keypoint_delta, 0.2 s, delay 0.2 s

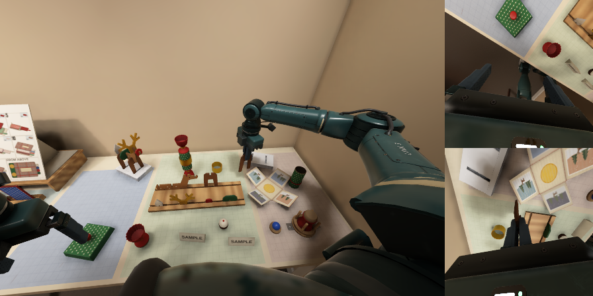R 102 423 466, -3 100 -1, 45 0 -89, 5. L -351 341 100, 0 100 0, 92 0 40, 110. Base. Head -24 39. Camera 560, 0 63 78, 100 0 0

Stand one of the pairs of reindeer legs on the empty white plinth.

R541499536495499489500499503 L499500500 B500500500 E500500
